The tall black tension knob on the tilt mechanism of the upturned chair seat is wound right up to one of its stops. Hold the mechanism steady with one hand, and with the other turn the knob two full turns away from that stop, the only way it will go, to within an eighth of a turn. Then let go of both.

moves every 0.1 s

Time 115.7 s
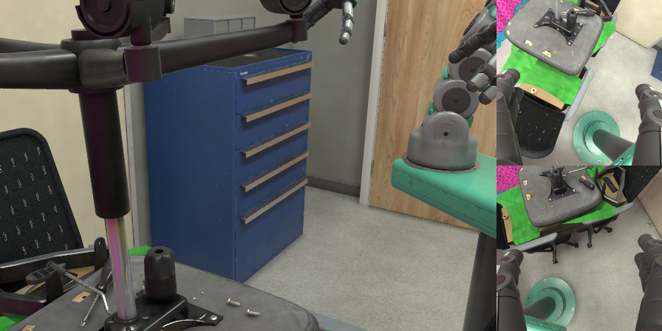C519 R540528547452575456435503576126t500425646i512574647m488574647e635459583 L576527428436574519514486598126t500575645i512426647m488426647e679459436

Lt500499500i500501500m500501500
R497505496500499500500t500506500i500494500m500494500 L496504502t500494500i500506500m500506500
R492511490501498500500t500512500i500489500m500489500 L489510504500499501500t500488500i500512500m500512500
R484519483501497500500t500511500i500489500m500489500 L479519508t500488500i500512500m500512500
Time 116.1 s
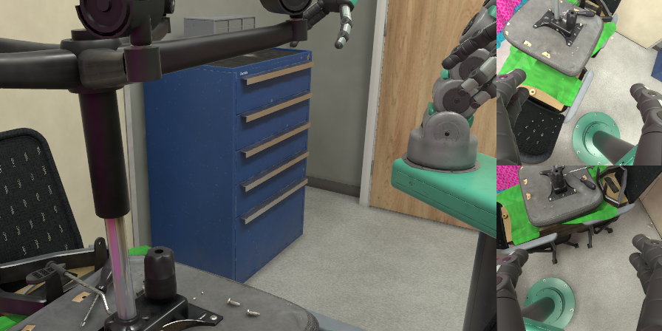C519 R538531545453576455433502574115t500434646i512565647m488565647e633459584 L573530429435574519513486598114t500566646i512435647m488435647e677460435

R478526476501495500500t500509499i500490499m500490499 L471527510499498502500t500490500i500509500m500509500
R473530471502494501500t500507500i500489500m500489500 L467533514499498503500t500499501i500502501m500502501
R472533468502494501500t500506500i500489500m500489500 L464535515498497504500t500488502i500510502m500510502
R470534467502494502500t500506500i500495500m500495500 L463535514498497504500t500502499i500502499m500502499
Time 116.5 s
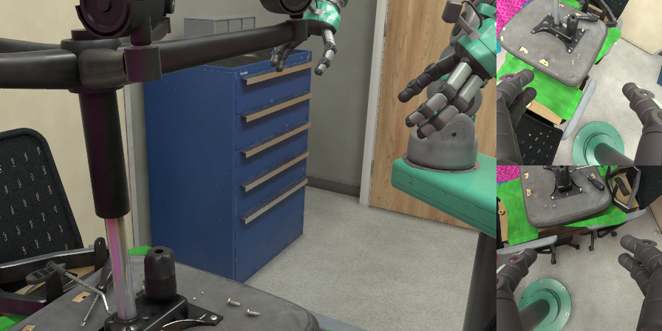C519 R527544533457577453427501569093t500443646i512553647m488553647e614460583 L559543434432572516511488599096t500557647i512444648m488444648e664463433

R470533466502493502500t500506500i500496500m500496500 L462536514499497504500t500500499i500501499m500501499
R471534466503493501500t500507500i500496500m500496500 L463537514499496504500t500497500i500502500m500502500
R471534466503493501500t500500501i500496500m500496500 L463537513498496505500t500481501i500513501m500513501
R470534466502493502500t500512501i500487500m500487500 L463537512498496505500t500500499i500498499m500498499
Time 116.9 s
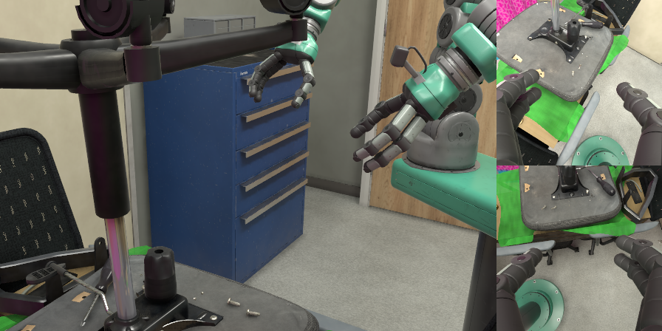C519 R515558519461579452420497560084t500448646i512548647m488548647e590465578 L544558440428569512507490599082t500549647i512450648m488450648e646470430

R470532465502492502500t500502500i500499500m500499500 L463538513498495506500i500495499m500495499
R470532465502492502500t500502499i500499500m500499500 L463538513498495506500
R469532465502492502500i500505500m500505500 L463539512498495506500t500505499
R471532464502492502500 L464538511498494507500
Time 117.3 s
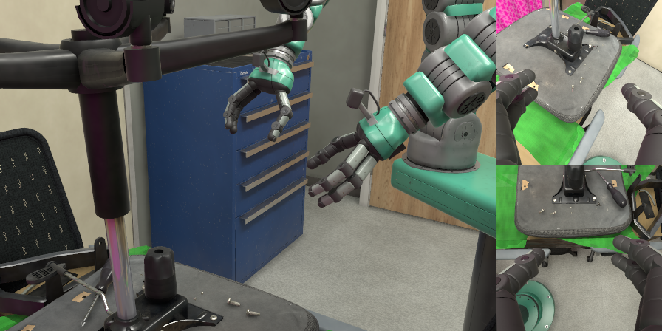C519 R503571504466580450414495550078t500451646i512546647m488546647e567472569 L528574445423563506501493600099t500559645i512443647m488443647e625481428

R470532464503492501500 L464539511497494508500
R469530464503491502500 L464539510497493508500e448543503
R469530463502491502500 L464540509497493509500e448547506
R469530463502490502500 L465541508497492510500e449552506
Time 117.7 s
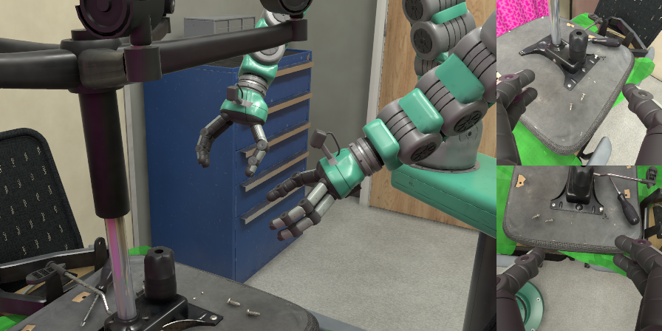C519 R491584489472582450408492538080t500451646i512548647m488548647e547482556 L513589448416554496493496600100t500559645i512443647m488443647e604498428

R470528463503490502500 L466541508496491510500e451557508
R470528462503490502500 L467541506496491511500e453560512
R470528461503489502500 L468542504496491511500e455563515
R469525461503489502500 L469541502496490512500e459563518
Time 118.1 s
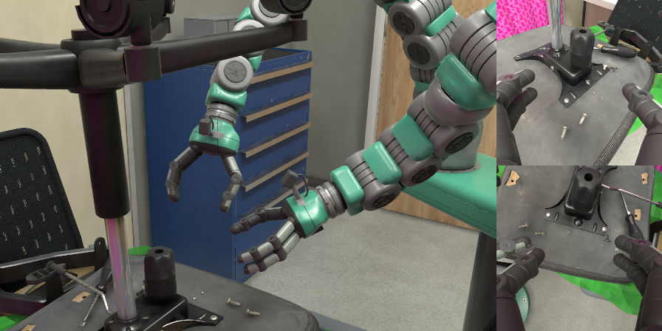C519 R479596473479584450403489523080t500451646i512548647m488548647e532494541 L499606450411542483481499598100t500559645i512442647m488443647e585521432

R472524462504489502500 L471540499496490511500e463561522
R476518468503490502500 L478535498497492510500e471552521
R482513475502492502500 L484528497498494507500
R488507485501495501500 L490518497498496505500
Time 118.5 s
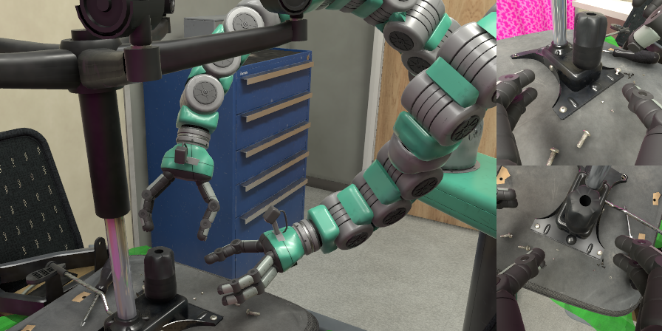C519 R471603461484586451401487509080t500451646i512548647m488548647e523505527 L491619448409531473471500596100t500559645i512442647m488443647e573542440

R496503493
R498499499
R499500501500500501500
Rt500501500 L500501500t500498500
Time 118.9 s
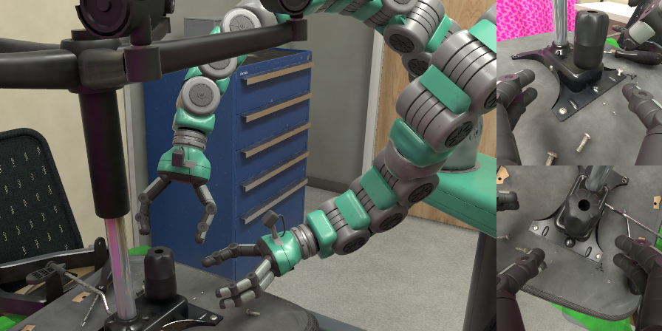C519 R470603460484586451401487508080t500451646i512548647m488548647e522506525 L490620448409529471470500595100t500559645i512442647m488443647e572545442

R499501498500498500500t500506500i500496500m500496500 L498503499t500494500i500505500m500505500
R497503495500496500500t500505500 L494505498
R495507490500493500500i500496500m500496500 L489508497
R493510487500489500500t500502500i500495500m500495500 L485510496t500497500i500502500m500502500
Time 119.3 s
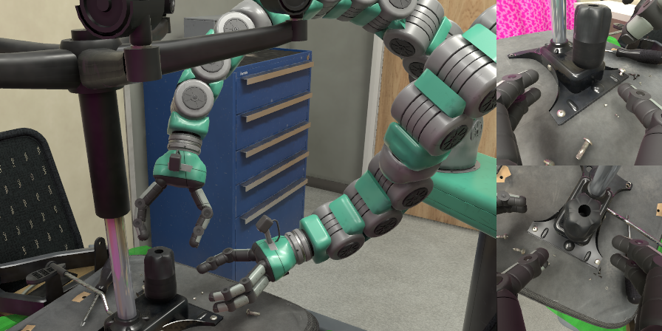C519 R469605457488586450401487501071t500456646i512544647m488544647e520509523 L487623447409529471470500595090t500554645i512447647m488447647e570547442

R492510484500486500500t500502500 L482511495t500488501i500509501m500509501
R493510483500485500500t500504500 L480512495t500501500i500501500m500501500
R495509482500484500500t500511499i500492499m500492499 L479511495501499500500t500495500i500507500m500507500
R497508482500485500500t500500499i500500499m500500499 L480509494t500506499i500497499m500497499
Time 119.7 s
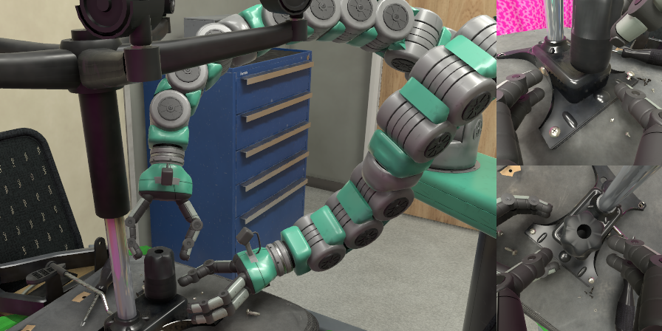C519 R466609450500586449403487479058t500463645i512538646m488538646e516518514 L479627445409529471470500595080t500549646i512452647m488452647e566551446

R499507484499487500500t500497500i500501500m500501500 L484508496
R500505488499490501500 L487506496t500504500
R499502493500494501500 L492503498
R500501496500497500500i500501500m500501500
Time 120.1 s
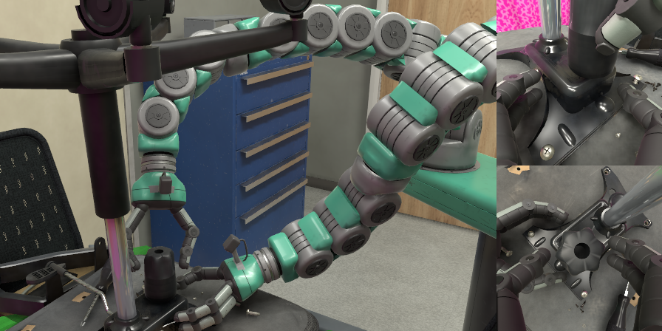C519 R466610446505586449407486467066t500458646i512540647m488540647e514525508 L474629444409529471470500595087t500553645i512449646m488449646e563553449

hold
hold
Rt500501500i500499500m500499500 Lt500498500i500501500m500501500
Rt500505500i500495500m500495500 Lt500491500i500507500m500507500
Lt500486500i500513500m500513500
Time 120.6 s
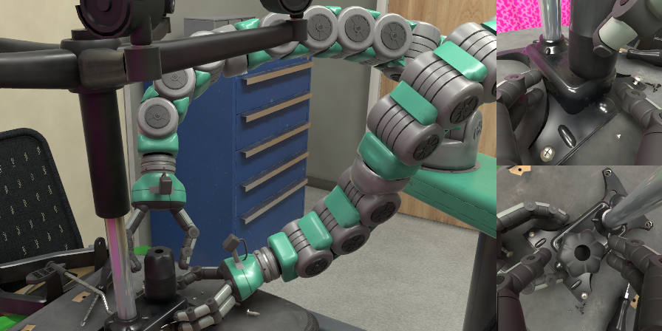C519 R466611445506586449407486467061t500460646i512539647m488539647e514525507 L474629444409529471469500595079t500548646i512452646m488451646e563553449

Rt500505500i500495500m500495500 Lt500489500i500513500m500507500
Rt500505500i500495500m500495500 Li500512500m500499500
Rt500505500i500495500m500495500 L499500501t500497500i500505500
Rt500505500i500495500m500495500 Lt500497500i500499500
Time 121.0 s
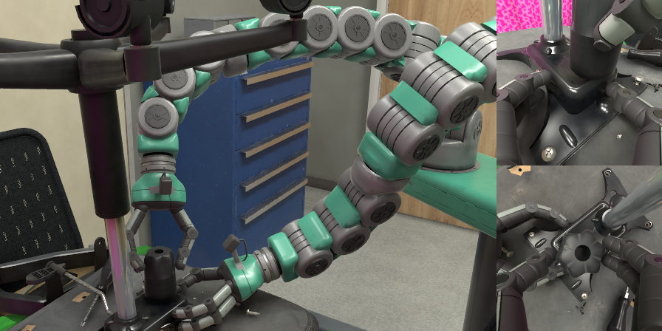C519 R466611445506586449407487467050t500466646i512533647m488533647e514525507 L474629444409529471469500595066t500539646i512461646m488451646e563553449

Rt500505500i500495500m500495500 Lt500496500i500499500
Rt500505500i500495500m500495500 Lt500495500
Rt500501500i500495500m500495500 Lt500499500i500501501m500502501
R500500500i500499500m500495500 Lt500496499i500505500m500506500
Rt500508498i500495499m500495499
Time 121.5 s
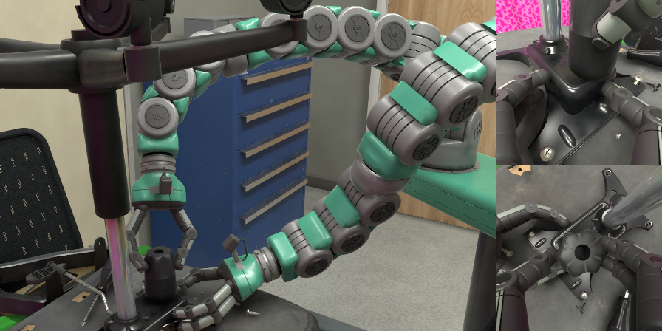C519 R466611446506586449407487467044t500468646i512529647m488528647e514525507 L474629444409529471469500595063t500535645i512459647m488451646e563553449

Rt500521494i500486496m500487496 Lt500496499i500506499m500507500
Rt500532488i500477493m500478493 Lt500496500i500506500m500507501
Rt500533486i500475491m500476491 Lt500497500i500506500m500507500
Ri500474491m500475491 Lm500506500
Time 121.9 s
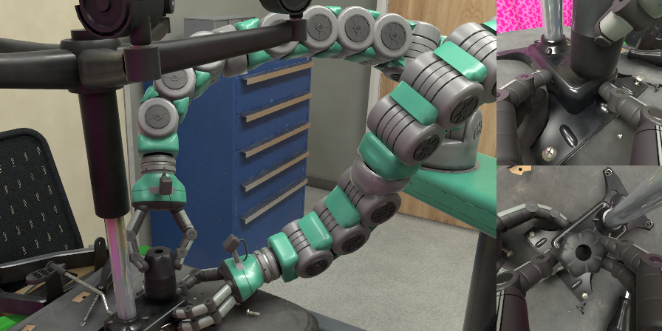C519 R466611446506586449407487466040t500471645i512528646m488527646e514525507 L474629443409529470469500595056t500531645i512462647m488453647e563553449

hold
R500499500500508500500
R501500501500519500500
R501499500500519500500
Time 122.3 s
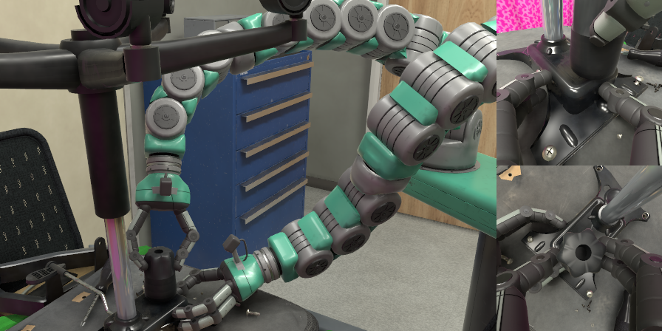C519 R467611446498586449403487481039t500471645i512528646m488527646e516522509 L474629443409529470469500595056t500531645i512462647m488454646e563553449

R501499500500511500500
hold
hold
hold
R499499500499502500500
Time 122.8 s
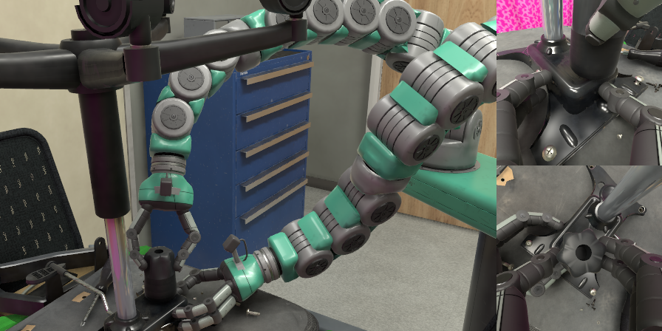C519 R467611446496586449402487486039t500471645i512528646m488527646e517520510 L474629443409529470469500595056t500530645i512462647m488454646e563553449

R500499500499507500500
R501499500500513500500
R501499500500522500500
R501499500500528500500
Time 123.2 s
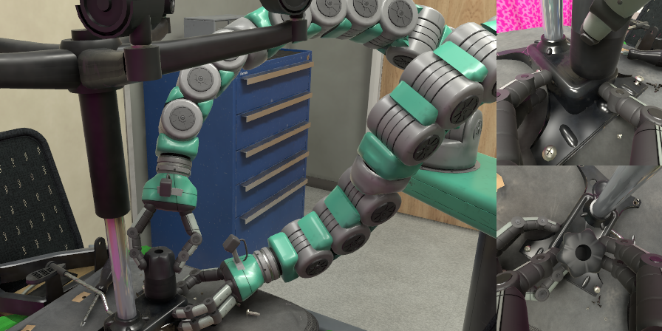C519 R467611446488586450401487502039t500471645i512528646m488527646e519517510 L474629443409529470469500595056t500530645i512462647m488454646e563553449

R502499499500531500500
R502499499500531500500
R502499500500531500500e521486476
R501499500500530500500e523490471
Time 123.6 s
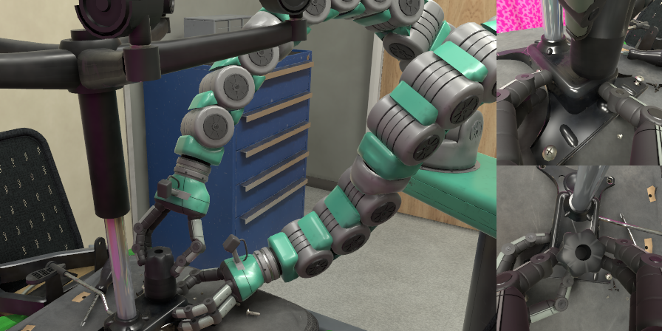C519 R467611445468586460411487543039t500471645i512528646m488527646e527510504 L474629443409529470469500595056t500531645i512462647m488454646e563553449

R501499499500530500500e525493466
R501499499500530501500e527497463 L499500501
R501499499500531500500e527502464
R501499499500531500500e525506465
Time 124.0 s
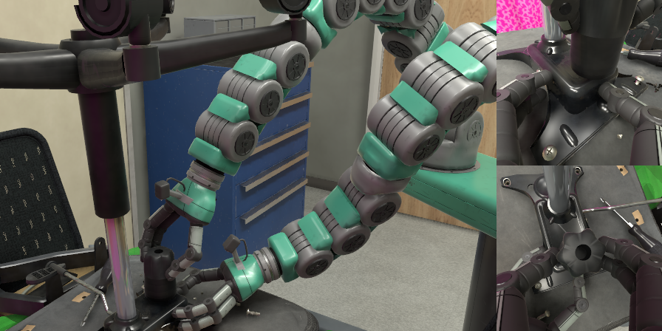C519 R467611445455586476435487575039t500471645i512528646m488526646e537509490 L474629443409529470469500595056t500530645i512462647m488454646e563553449

R500499499500532500500e522510468
R500499498500532501500
R500499498500532501500
R500500499500531501500
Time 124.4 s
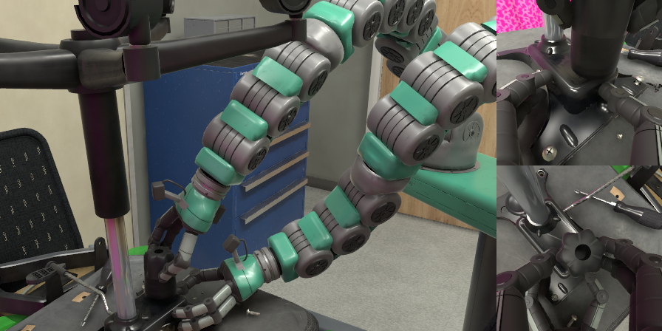C519 R467611445449586497472487595039t500471645i512528646m488526646e544514479 L474629443409529470469500595056t500530645i512462647m488454646e563553449

R500499499500527500500
R499499499500521500500
R499499500500513500500
R500499501
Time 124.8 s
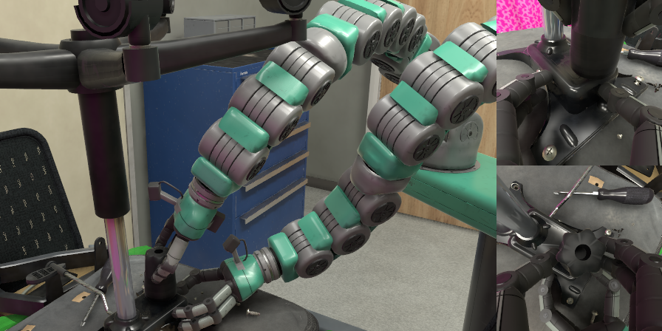C519 R467611444450586512500487599039t500471645i512528646m488526646e542520474 L474629443409529470469500595056t500530645i512462647m488454646e563553449

hold
hold
R499499501t500520494i500484496m500485496
Rt500503499i500497499m500497499
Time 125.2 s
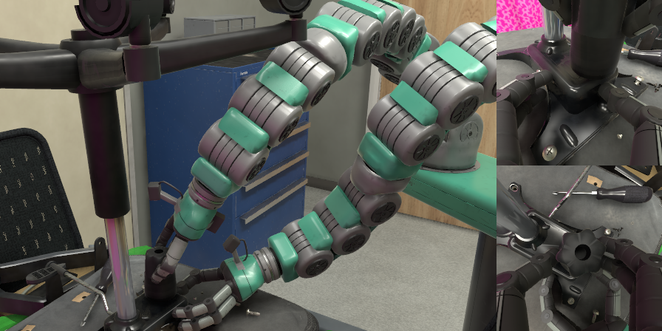C519 R467611444450586512501487599040t500471645i512528646m488526646e542520474 L474629443409529470469500595056t500530645i512462647m488454646e563553449

R499499501500499500500t500499500i500501500m500501500
R499499501500497500500t500499500i500502500m500501500
R499499501500493500500t500499500i500502500m500502500
R499500501500486500500t500499500i500502500m500503500
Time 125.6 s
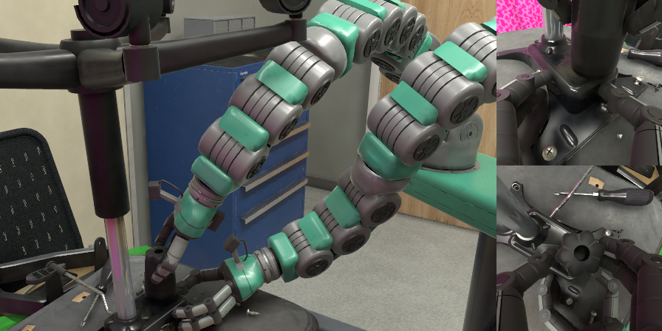C519 R467610444449586509496487599045t500468645i512530647m488529646e543519475 L474629443409529470469500595056t500530645i512462647m488454646e563553449

R500501502500477500500t500495500i500506500m500508500
R500500502500470500500t500494500m500508500
R500499503500468500500t500496500m500506500
R500500503500467500500t500499500m500502500
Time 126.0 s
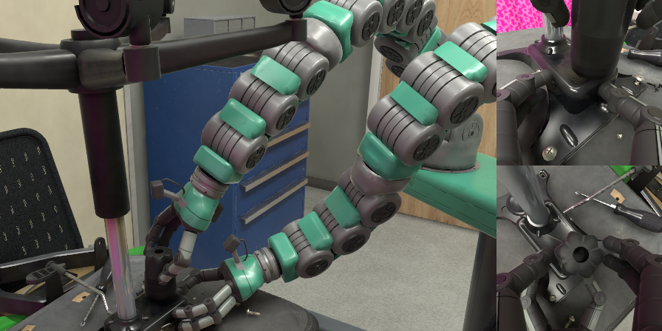C519 R467610445449586490460486591056t500462645i512535647m488536646e542512482 L474629443409529470469500595056t500530645i512462647m488454646e563553449

R500501502500468500500
R500501502500470500500e476492534
R499499501500470500500e475496535
R499499502500470500500e475501536
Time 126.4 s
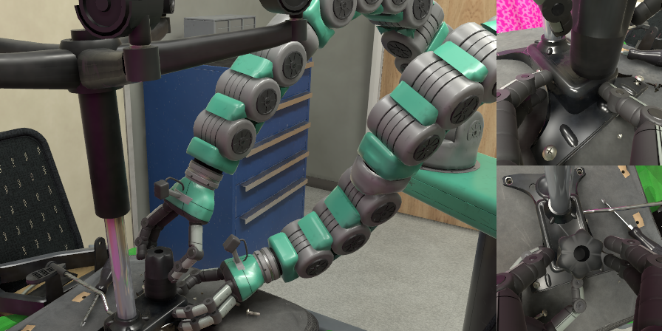C519 R467611445458586470425486565057t500463645i512536647m488536646e533509495 L474629443409529471469500595056t500530645i512462647m488454646e563553449

R498500502500470500500e474505536
R498501502500469500500e476510532
R497500501500468500500e477514527
R497499501500467500500
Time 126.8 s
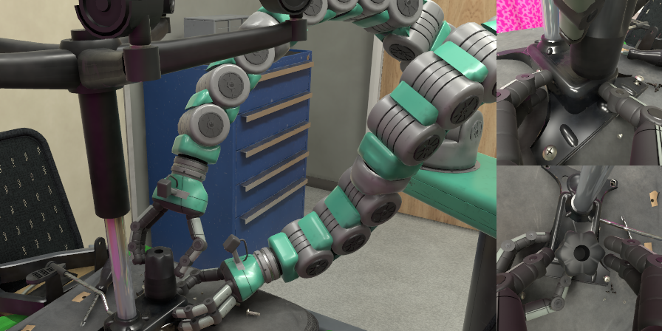C519 R467610445475586455405487528057t500463645i512536647m488536646e523512508 L474629443409529471469500595056t500530645i512462647m488454646e563553449

R498500501500466500500
R497501501500466500500
R497500501500468500500
R497500500499475500500
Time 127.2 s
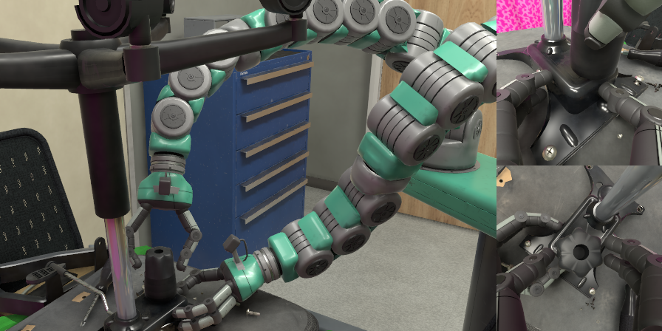C519 R466611446498586449403487482057t500463645i512536647m488536646e516521509 L474629443409529470469500595056t500530645i512462647m488454646e563553449

R498500499499483500500 Li500505499
R500501500500491500500
R500501500
hold
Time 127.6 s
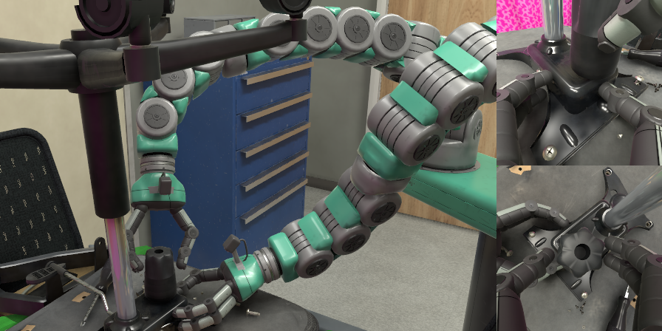C519 R466611446506586449407487466057t500463645i512536647m488536646e513525507 L474629443409529470469500595055t500530645i512462646m488454646e563553449

hold
Rt500504500i500496500m500496500
Rt500505500i500495500m500495500
Ri500495500
Rt500504500i500495500m500495500
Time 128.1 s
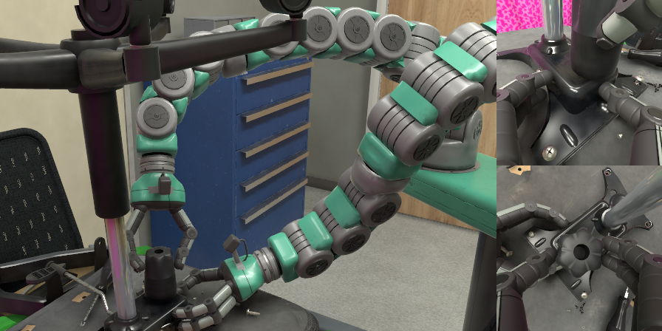C519 R466611446506586449407487467048t500467645i512531647m488532646e513525507 L474629443409529470469500595055t500530645i512462646m488454646e563553449

Rt500504500i500495500m500495500
Rt500501500i500499500m500495500
Rt500499500m500495500
Rm500495500
Rt500510498i500492498m500494499
Rt500523494i500482496m500486496
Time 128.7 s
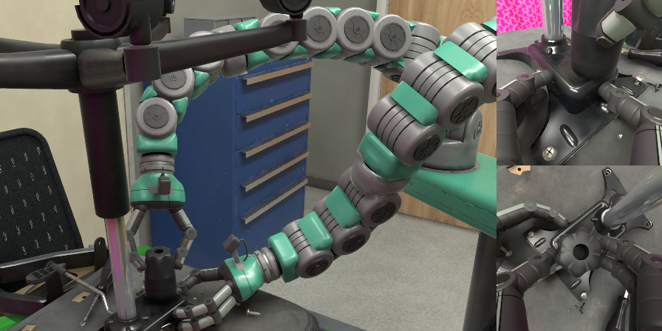C519 R466611446506586449407487467043t500469645i512530647m488527647e513525507 L474629443409529470469500595055t500530645i512462646m488454646e563553449

Rt500532488i500474492m500476492
Rt500531488m500476491
R500500500500502500500t500532487i500473491m500474491
R501499500500508500500
R501499500500515501500
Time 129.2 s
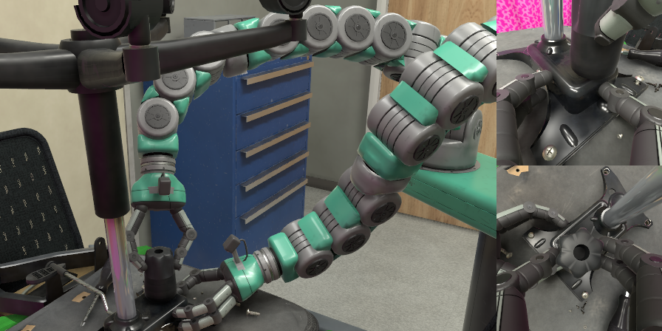C519 R466611446504586449405487471040t500471645i512529647m488527646e514524508 L474629443409529470469500595055t500530645i512462646m488454646e563553449

R502500500500523500500
R502499500500529500500
R502499500500531500500
R502499499500531501500
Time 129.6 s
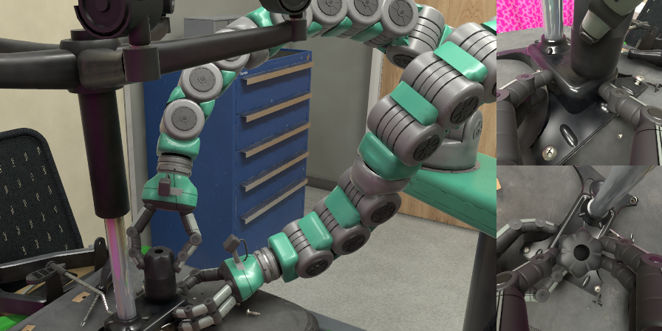C519 R466611446486586451401487506040t500471645i512529647m488527647e520516510 L474629443409529470469500595055t500530645i512462646m488454646e563553449

R502499499500531500500
R502500499500531500500
R502500499500531500500
R502499498500531500500e525491468
